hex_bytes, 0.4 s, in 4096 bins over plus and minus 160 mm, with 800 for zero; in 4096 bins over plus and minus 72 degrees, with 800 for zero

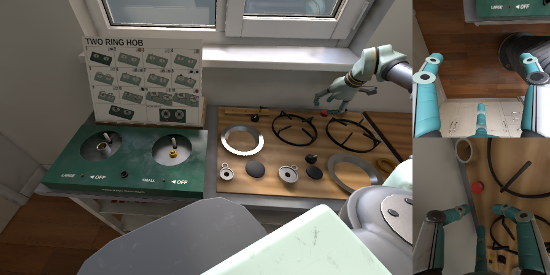R 500 469 593, 2 94 34, -67 26 -69, 48, tips 0 -32 147, 28 16 147, -28 16 146. L -501 272 119, 0 100 0, 90 0 43, 142, tips 0 82 147, 71 -41 147, -71 -41 147. Base. Head -25 49. Camera 559, 0 75 66, 100 0 0

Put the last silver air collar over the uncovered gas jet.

80E7F4810800800800AAC8008008008008008008008008007FD8147FA8008008000008008008008008008008008008005AC3EB801800800
